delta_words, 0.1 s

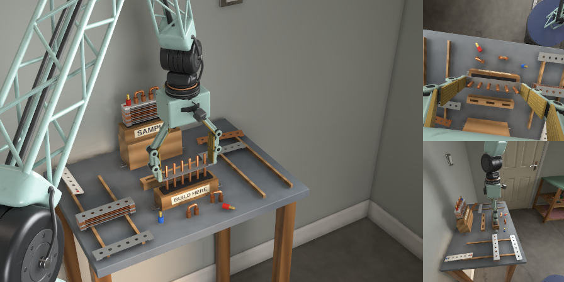R -80 896 1279, 0 100 1, -87 0 -49, 155. Base. Camera 1795, -1 53 85, 100 1 0

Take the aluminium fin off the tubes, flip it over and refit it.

R right 2 up 28 tipaway 0 close 9 B500500500
